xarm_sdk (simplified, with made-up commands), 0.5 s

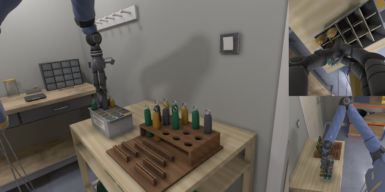R 586 -266 215, 4 5 -100, -72 -69 -7, 15, tips 0 -20 176, 15 16 178, -15 18 178. Base. Camera 67 -1084 432, 68 67 -28, 68 -73 -10
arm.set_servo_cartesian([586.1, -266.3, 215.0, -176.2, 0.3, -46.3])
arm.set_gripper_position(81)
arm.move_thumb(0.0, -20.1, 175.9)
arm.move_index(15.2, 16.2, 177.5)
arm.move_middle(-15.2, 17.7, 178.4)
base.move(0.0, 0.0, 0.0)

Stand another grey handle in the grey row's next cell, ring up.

arm.set_servo_cartesian([586.1, -266.2, 145.5, -176.1, 0.2, -46.3])
arm.set_gripper_position(2)
arm.move_thumb(0.0, -4.9, 169.8)
arm.move_index(15.2, 4.7, 173.4)
arm.move_middle(-15.2, 2.8, 172.5)
base.move(0.0, 0.1, 0.0)
